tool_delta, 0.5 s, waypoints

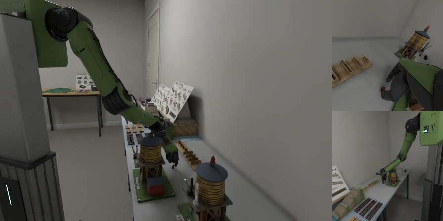R 48 488 817, 14 99 5, 56 -4 -82, 15, tips 15 25 125, 15 68 126, 6 43 74, -10 40 66. Base. Camera 524, 1 26 97, 100 -3 0

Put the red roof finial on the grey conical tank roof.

R497498523499498514501t500500500i499501500m500501500r500500500 B500500500
